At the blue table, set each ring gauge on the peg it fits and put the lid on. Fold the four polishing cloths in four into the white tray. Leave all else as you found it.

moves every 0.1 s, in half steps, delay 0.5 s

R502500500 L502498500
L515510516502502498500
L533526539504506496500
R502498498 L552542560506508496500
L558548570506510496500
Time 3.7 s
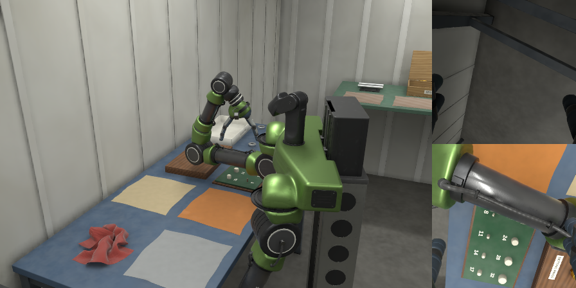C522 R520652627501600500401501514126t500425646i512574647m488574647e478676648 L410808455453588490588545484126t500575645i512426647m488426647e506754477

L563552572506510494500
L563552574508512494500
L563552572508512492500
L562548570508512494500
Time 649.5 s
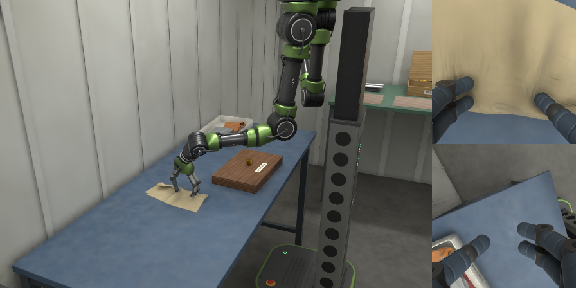C522 R602644810501600499574498433030t500476646i512523647m488523647e616638729 L463706614501600499412501547066t500543645i512459647m488459647e562638622

Lt500498500
B497502500
B491506500
B481513500
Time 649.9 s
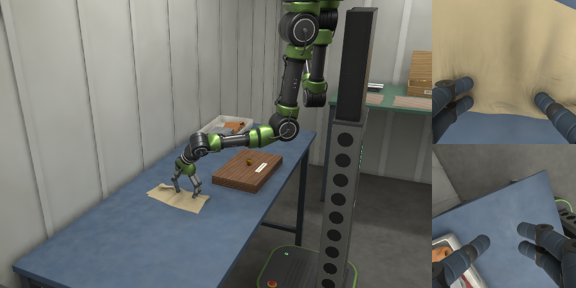C522 R604644808501600499574499433030t500476646i512523647m488523647e618638727 L464706612500600500412501547067t500543646i512459647m488459647e563638620

B470519500
B461525500
Li500500499 B454530499
B448534499
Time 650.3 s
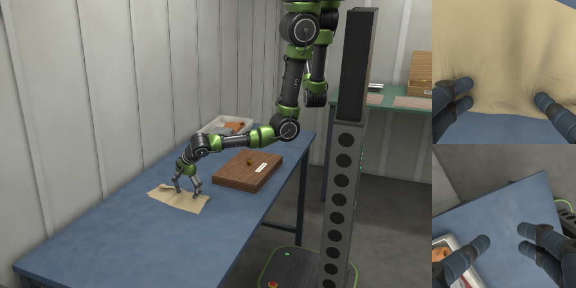C522 R604644807501600499574498433030t500476646i512523647m488523647e619638726 L465706611500600500412500547067t500542646i512459647m488459647e564638619

B444535500
B443536500
Li500500501 B444536500
B446535500
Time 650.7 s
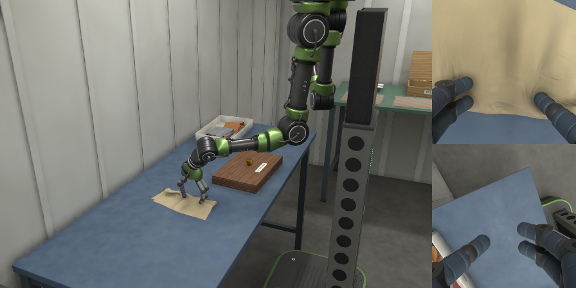C522 R613644794501600499574498433030t500476646i512523647m488523647e626638715 L473706598500600500412500547066t500542646i512458647m488459647e572638608

B450532500
Lt500499499 B457528500
B465523500
B474517500
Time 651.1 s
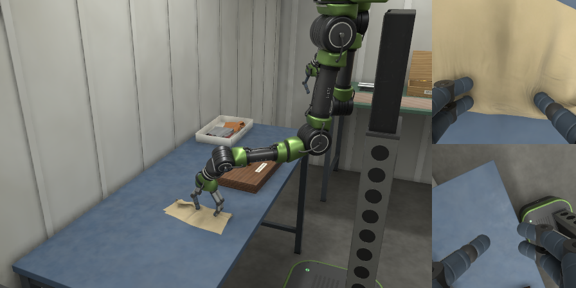C522 R628644770501600499574499433030t500476646i512523647m488523647e640638692 L488706575500600500412500547066t500542646i512458646m488459647e586638586

B484510499
Lt500501501
hold
hold
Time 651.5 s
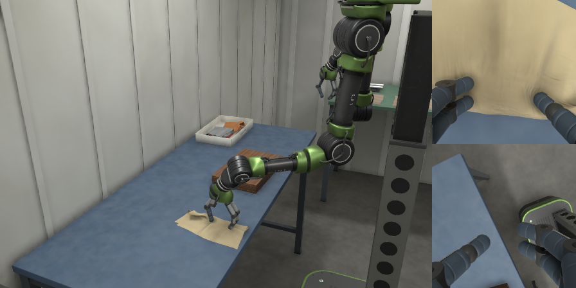C522 R641643749501600499574499433030t500476646i512523647m488523647e653638671 L501706554500600500412500547065t500541645i512459647m488459647e599638564

hold
Lt500502500
hold
Lm500501500
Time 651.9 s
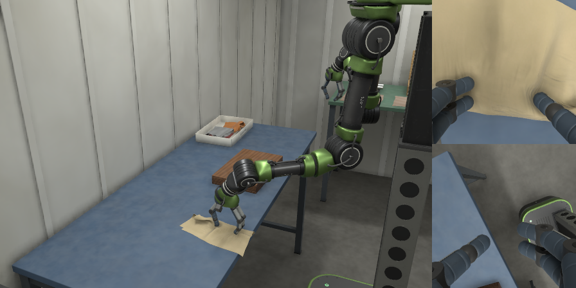C522 R645643744501600499574499433030t500476646i512523647m488523647e658638664 L505706549501600500412501548065t500541645i512459647m488459647e603638557

hold
hold
L506500498
L512500494
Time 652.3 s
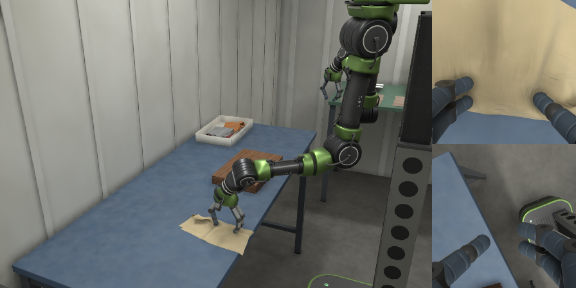C522 R644644745501600499574498433030t500476646i512523647m488523647e658638664 L504706550500600500412501548066t500542645i512459647m488458647e603638557

L518500491
L520500489
L522500491i500500499
L520500491
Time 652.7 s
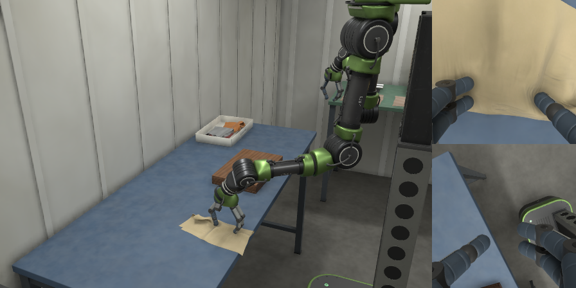C522 R644644745501600499574499433030t500476646i512523647m488523647e658638664 L504706550501600499412501548066t500542645i512459647m488459647e603638557

L518500491
L516500491t500499500
L512500494i500500501
hold
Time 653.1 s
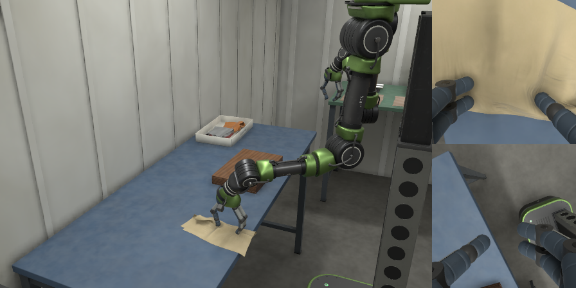C522 R644644745501600499574499433030t500476646i512523647m488523647e658638664 L507706549501600500412501548067t500543645i512459647m488459647e605638557

hold
L504500500
hold
L502498500t500499501
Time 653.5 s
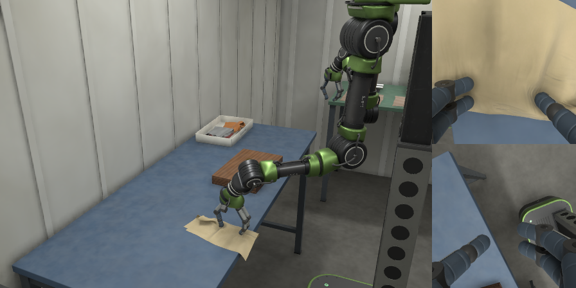C522 R644644745501600499574498433030t500476646i512523647m488523647e658638664 L510706547501600500412501548066t500543645i512459646m488459647e608638558

L502488498
L502476496
L504466492t500499500
L508462490t500501499i500499500m500499500
L517462481504500508500
L527464473509500516500
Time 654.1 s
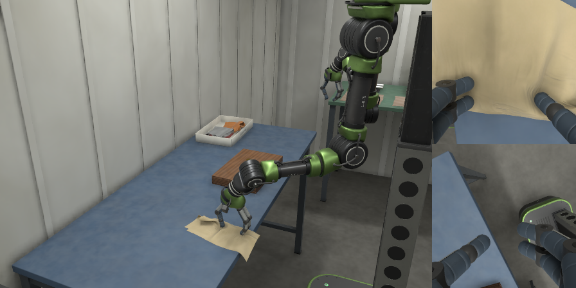C522 R644644745501600499574498433030t500476646i512523647m488523647e658638664 L510706547501600500412501548066t500542646i512459647m488459647e609638558

L539466463513500526500t500501500m500499500
L545468456515500529500t500501500i500498500m500498500
L550468450517502533500
L548470452517502531500t500501500i500499500
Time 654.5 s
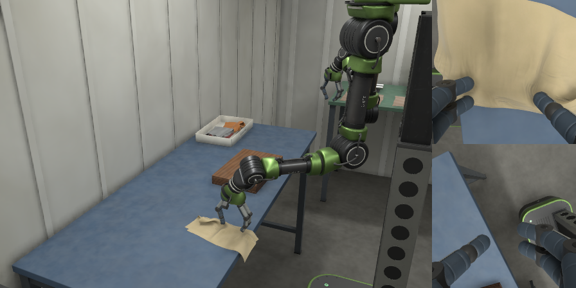C522 R644644745501600499574499433030t500476646i512523647m488523647e658638664 L511701546501600500412501548065t500542646i512459647m488459647e609638558

L535480467513500524500
L517490481
hold
L500500498
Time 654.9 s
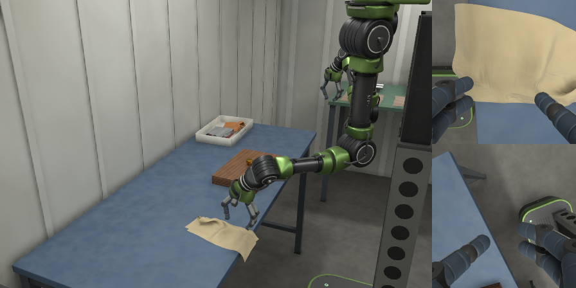C522 R644644745501600499574499433030t500476646i512523647m488523647e658638664 L516695541488599506413487547068t500543645i512458647m488458647e618638561

hold
hold
hold
L502500498
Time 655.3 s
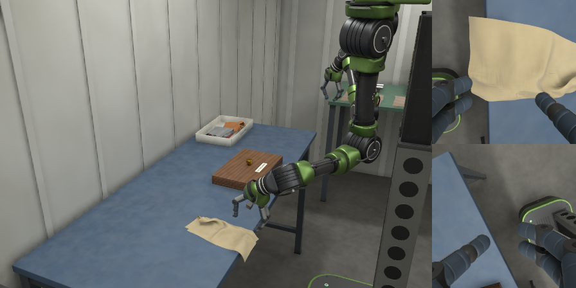C522 R644644745501600499574499433030t500476646i512523647m488523647e658638664 L522691535474595514416470546069t500544645i512457647m488457647e623637566

L502502498
hold
hold
hold
L520508487506502512500
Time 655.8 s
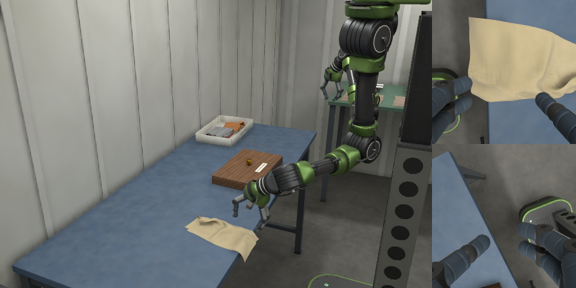C522 R644644745501600499574499433030t500476646i512523647m488523647e658638664 L522691535474595514416470546069t500544645i512457647m488457647e623637566

L537516475513502524500
L553522464519502531500
L553522464519502535500
L551524464519502535500
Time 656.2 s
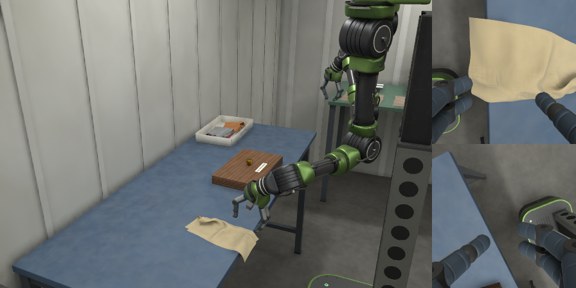C522 R644644745501600499574499433030t500476646i512523647m488523647e658638664 L522692535474595514416470546069t500544645i512457647m488457647e623637566

L547528466519502535500
L541534469519502535500
L533540475519500535500
L527546481519500533500
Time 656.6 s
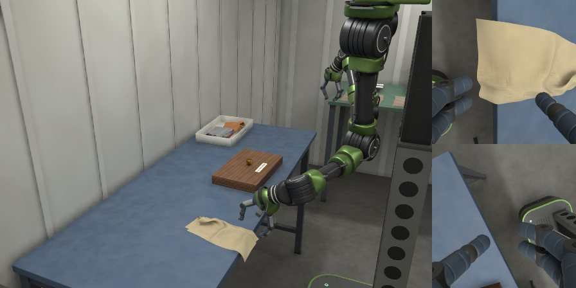C522 R644644745501600499574499433030t500476646i512523647m488523647e658638664 L527694531462590522422456544069t500544645i512457647m488457647e623637569

L520548485517500529500
L514534492511500520500
L506518496506500510500
hold
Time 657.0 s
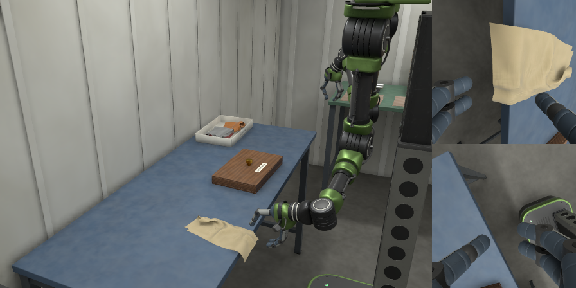C522 R644644745501600499574499433030t500476646i512523647m488523647e658638664 L535699525444576533434435538069t500544645i512457647m488457647e619637570

hold
hold
hold
hold
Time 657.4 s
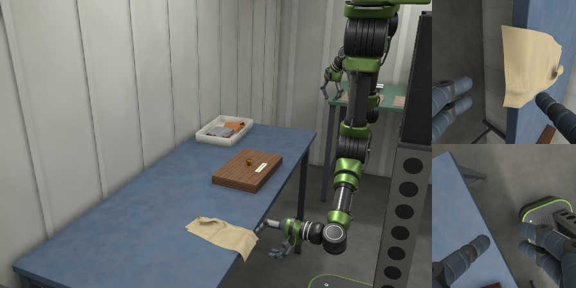C522 R644644745501600499574499433030t500476646i512523647m488523647e658638664 L537706523432563539446422531069t500544645i512457647m488457647e614638563

L488506506
L477514515
L467518519
L465516519
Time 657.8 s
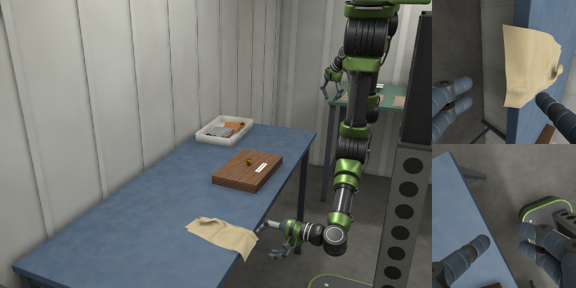C522 R644644745501600499574499433030t500476646i512523647m488523647e658638664 L537706523432562539446422531069t500544645i512457647m488457647e613638562

L467512519
L469506517
L471502515
L470500513
L469498515
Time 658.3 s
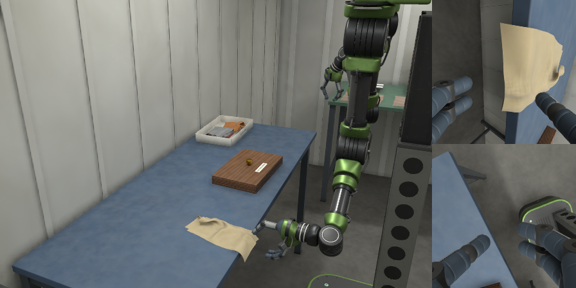C522 R644644745501600499574499433030t500476646i512523647m488523647e658638664 L534708525432562539446422531069t500544645i512457647m488457647e613638561

L468498513
L468496513
L472496511
L480498509
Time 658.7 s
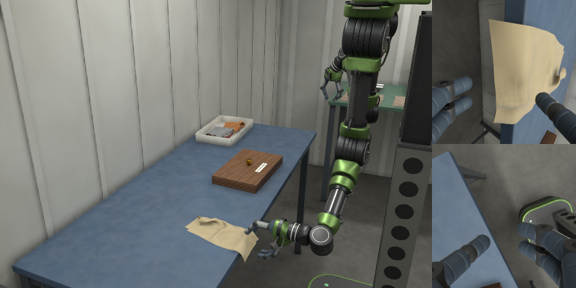C522 R644644745501600499574499433030t500476646i512523647m488523647e658638664 L528710529432562539446422531069t500544645i512457647m488457647e613638560

hold
hold
hold
hold
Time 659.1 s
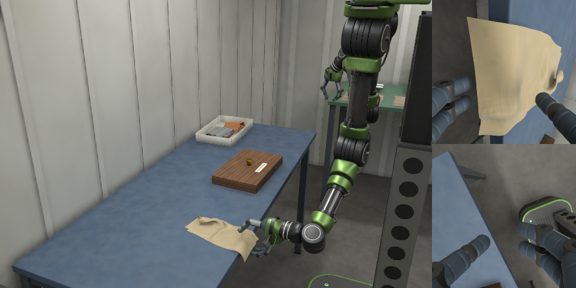C522 R644644745501600499574499433030t500476646i512523647m488523647e658638664 L523709531432562539446422531069t500544645i512457647m488457647e612638559

L504498498t500498500i500502500m500502500
Lt500492500i500505500m500506500
L506496498t500498500i500501500m500501500
L506496498t500492499i500506499m500506499
L506496498t500497500i500503500m500503500
L506498498t500496500i500503500
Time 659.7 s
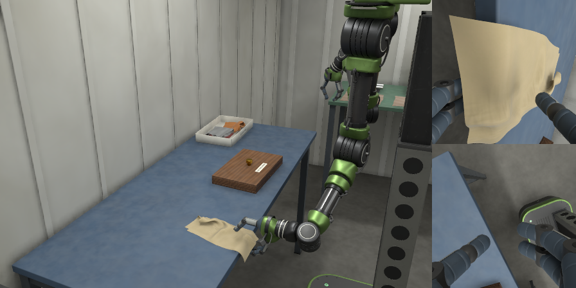C522 R644644745501600499574499433030t500476646i512523647m488523647e658638664 L520709532432562539446422531069t500544645i512457647m488457647e612638559

L504498498t500489498i500508499m500509499
L506496498t500496500i500505500m500505500
Li500505500m500505500
L506496498t500497500i500503500m500503500
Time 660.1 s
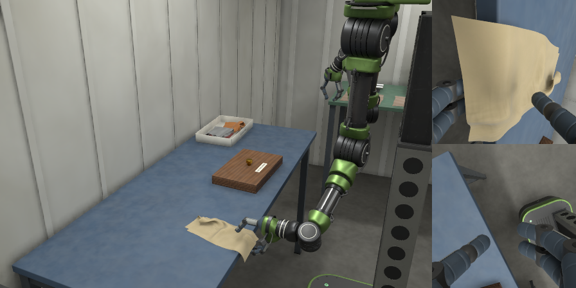C522 R644644745501600499574499433030t500476646i512523647m488523647e658638664 L521709532432562539446422531061t500539645i512460647m488461646e612638559

L506498496t500489498i500508499m500508499
L506498496t500496500i500505500m500504500
L506498498t500499501i500504500m500504500
L504496498t500498500i500502500m500502500
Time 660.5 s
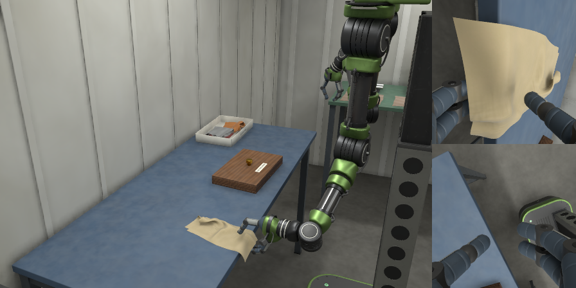C522 R644644745501600499574499433030t500476646i512523647m488523647e658638664 L521708532432562539446422531045t500530644i512467646m488468646e613638560

L504496498t500499501i500502501m500502501
Lt500498500i500502500m500501500
Lt500490497i500508498m500508498
Lt500499500i500502500m500501500
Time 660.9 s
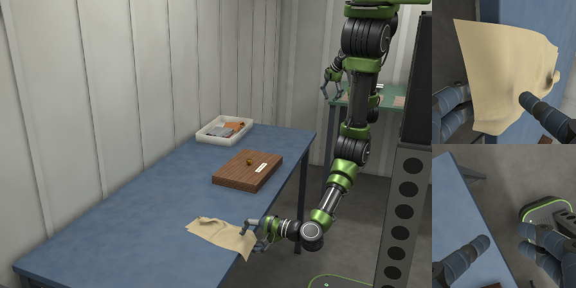C522 R644644745501600499574499433030t500476646i512523647m488523647e658638664 L522708531432562539446422531034t500524644i512473646m488473646e613638560

L504500500t500494499i500505499m500505499
Lt500502502i500500501m500500501
L504498498t500498500i500502500m500502500
L502498498t500490497i500508498m500508498
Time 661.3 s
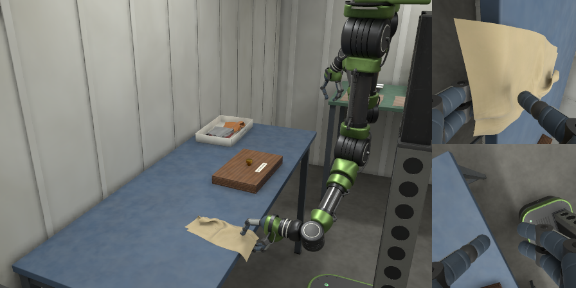C522 R644644745501600499574499433030t500476646i512523647m488523647e658638664 L522707531432562539446422531032t500524645i512475647m488475646e613638560

Lt500499501i500503501m500503501
Li500502501m500502501
Lt500500501i500501500m500501500
Lt500502501i500500501m500500501
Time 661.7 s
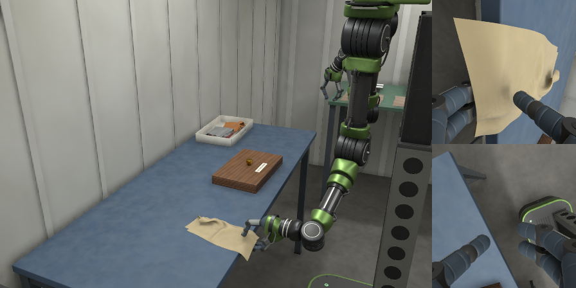C522 R644644745501600499574499433030t500476646i512523647m488523647e658638664 L523707531432562539446422531022t500518644i512480646m488479645e613638560

L504498498t500500501i500500501
Lt500496498i500504499m500503499
Lt500498500i500503500m500503500
Lt500495498i500505498m500504498
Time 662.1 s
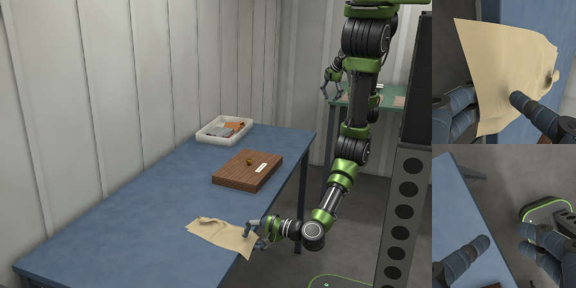C522 R644644745501600499574499433030t500476646i512523647m488523647e658638664 L523707531432562539446422531016t500516645i512483646m488483646e613638561

Lt500490496i500508497m500508497
Lt500499500i500501500m500501500
Lt500497500i500503500m500503500
L502498500t500505503i500496502m500497502
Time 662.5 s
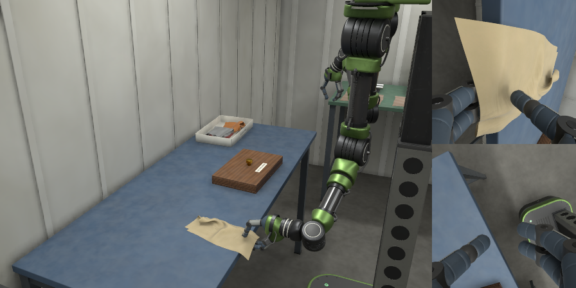C522 R644644745501600499574499433030t500476646i512523647m488523647e658638664 L523707531432562539446422531013t500515645i512485646m488484646e613638561

Lt500496499i500504499m500503499
Lt500488494i500510496m500509496
L502500498t500485492i500512495m500512495
Lt500489495m500509497
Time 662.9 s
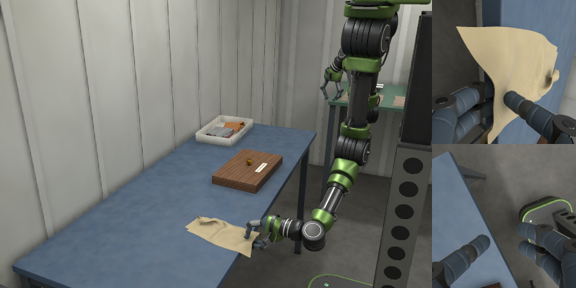C522 R644644745501600499574499433030t500476646i512523647m488523647e658638664 L523707531432562539446422531003t500509643i512490645m488489645e613638561

L502498498t500492497i500509497m500507498
Lt500492496i500510496
Lt500491496i500511496m500508497
Lt500489495i500512495m500509496
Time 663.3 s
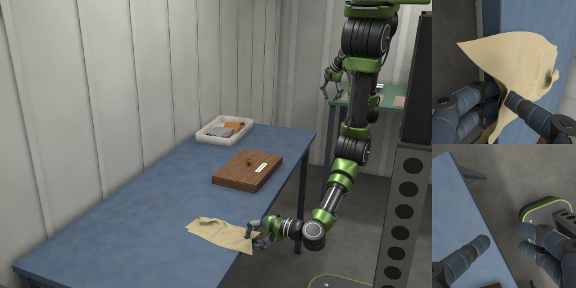C522 R644644745501600499574499433030t500476646i512523647m488523647e658638664 L523707531432562539446422531000t500506642i512491645m488491644e613638561

Lm500510496
Lt500488494i500513495
Lt500487493i500514494m500511495
L500492500498500498500
L498478500496500494500t500490496i500511496m500508497
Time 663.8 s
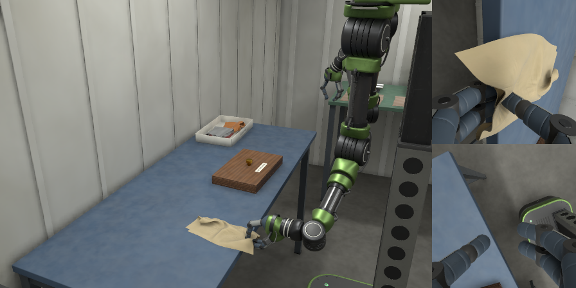C522 R644644745501600499574499433030t500476646i512523647m488523647e658638664 L523707531432562539446422531000t500505642i512492646m488492645e613638561

L494466502494500490500t500494498i500508497m500505498
L492458504492500488500t500493497m500506497
L490456506492500486500t500492496i500510495m500508497
L486450506491500484500t500491496
L482444511489502482500t500490495i500511495m500509496
L476436513487502480500t500489495i500512495m500510496
L473430515485502477500t500489494i500512494
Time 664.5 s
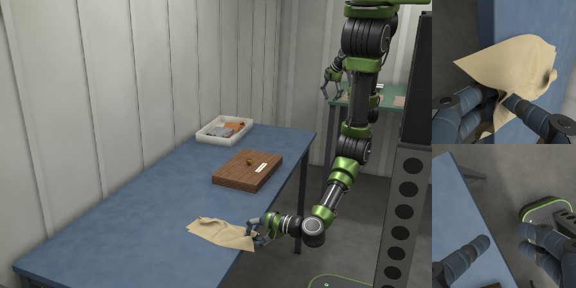C522 R644644745501600499574499433030t500476646i512523647m488523647e658638664 L523704531434565538444424533000t500505643i512492646m488492645e615638563

L469426517485502475500t500488494i500513494m500511495
L467422517485504475500t500487494i500514494
L467422519485504475500t500486493i500514493m500512494
L465422521485504477500i500515493m500513494
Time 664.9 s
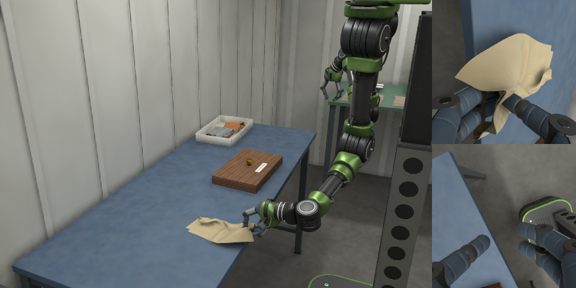C522 R644644745501600499574499433030t500476646i512523647m488523647e658638664 L521696532441573534437432537000t500505643i512492646m488492645e619638567

L465422525485506477500t500486492
L461420527487508478500
L461420529487508478500
L459420531487508480500
